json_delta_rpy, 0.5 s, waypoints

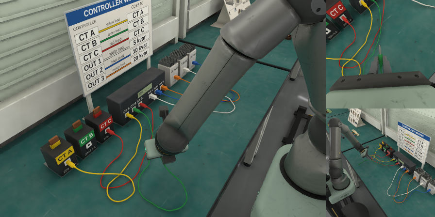R 434 161 99, 40 -35 -85, -65 -76 1, 12. Base. Camera 139 584 684, 44 -65 -62, -83 -56 0

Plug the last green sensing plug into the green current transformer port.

{"arm": {"position": {"x": 144.7, "y": 71.7, "z": -26.3}, "rotation": {"roll": 0.2, "pitch": -0.1, "yaw": 35.5}, "grip": 0.00}}
